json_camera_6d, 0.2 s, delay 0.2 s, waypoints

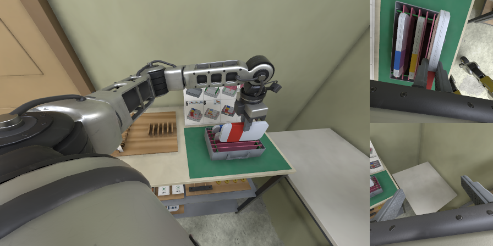R 470 -7 -77, 55 -10 83, 83 -3 -55, 110. L 227 11 465, 17 71 68, 9 68 -73, 14. Base. Head 42 43. Camera 502, 0 -73 -68
{"right": {"position": [0.470, -0.007, -0.077], "rotation": [-0.076, -0.995, -0.065, 0.835, -0.028, -0.550], "gripper": 0.110}, "left": {"position": [0.227, 0.011, 0.465], "rotation": [0.981, -0.184, -0.055, 0.086, 0.676, -0.732], "gripper": 0.014}, "base": [0.000, 0.000, 0.000], "head": [0.729, 0.749]}

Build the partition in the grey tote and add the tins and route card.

{"right": {"position": [0.469, -0.007, -0.077], "rotation": [-0.076, -0.995, -0.065, 0.835, -0.028, -0.549], "gripper": 0.110}, "left": {"position": [0.228, 0.025, 0.477], "rotation": [0.981, -0.187, -0.049, 0.093, 0.677, -0.730], "gripper": 0.000}, "base": [0.000, 0.000, 0.000], "head": [0.726, 0.749]}
